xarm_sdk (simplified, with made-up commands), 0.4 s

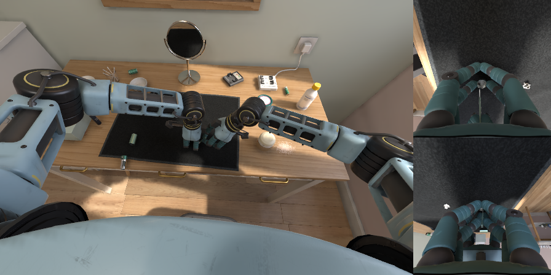R 430 28 53, 0 53 -85, -100 0 0, 0, tips 19 -7 131, 19 6 130, -19 8 131, -19 -8 131. L 432 95 20, 0 7 -100, 100 0 0, 0, tips 19 3 132, 19 -9 132, -19 -17 131, -19 16 131. Base. Head 6 60. Camera 120 7 618, 49 5 -87, 10 -100 0
right.set_servo_cartesian([429.9, 27.7, 53.4, 179.7, 32.3, -90.1])
right.set_gripper_position(0)
right.move_thumb(18.6, -7.3, 130.5)
right.move_index(18.6, 5.8, 130.2)
right.move_middle(-18.6, 7.7, 130.7)
right.move_ring(-18.6, -7.8, 130.8)
left.set_servo_cartesian([432.0, 95.4, 19.6, -179.8, -4.1, 90.1])
left.set_gripper_position(0)
left.move_thumb(18.6, 2.9, 131.5)
left.move_index(18.6, -8.6, 132.3)
left.move_middle(-18.6, -16.8, 130.8)
left.move_ring(-18.6, 15.8, 131.2)
base.move(0.0, 0.0, 0.0)
head.move(5.6, 60.2)

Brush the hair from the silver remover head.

right.set_servo_cartesian([429.1, 30.0, 38.6, 179.7, 34.5, -90.6])
right.move_thumb(18.6, -5.3, 129.8)
right.move_index(18.6, 2.6, 128.8)
right.move_middle(-18.6, 3.1, 129.4)
right.move_ring(-18.6, -3.1, 129.4)
left.set_servo_cartesian([431.9, 95.2, 20.1, -179.8, -4.1, 90.1])
left.move_thumb(18.6, -3.8, 128.5)
left.move_index(18.6, 2.3, 128.1)
left.move_middle(-18.6, -10.0, 128.8)
left.move_ring(-18.6, 9.0, 129.2)
